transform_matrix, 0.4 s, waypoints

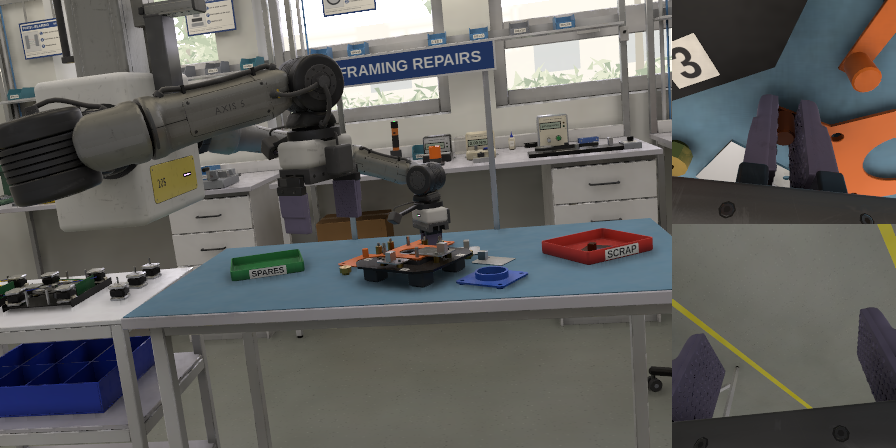R 470 -400 257, 0 0 -100, 47 88 0, 94. L 547 395 20, 0 0 -100, -48 88 0, 12. Base. Camera 679 -1313 412, -20 96 -18, 98 19 -12
right matrix: -0.882 0.472 0.001 0.470 0.472 0.882 0.003 -0.400 0.000 0.004 -1.000 0.257; gripper: 0.094
left matrix: -0.879 -0.476 -0.002 0.547 -0.476 0.879 -0.005 0.395 0.004 -0.003 -1.000 0.020; gripper: 0.012
base: 0.000 0.000 0.000

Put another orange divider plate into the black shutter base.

right matrix: -0.882 0.472 0.002 0.470 0.472 0.882 0.003 -0.400 0.000 0.004 -1.000 0.257
left matrix: -0.879 -0.477 0.000 0.547 -0.477 0.879 -0.004 0.396 0.002 -0.004 -1.000 0.041; gripper: 0.000
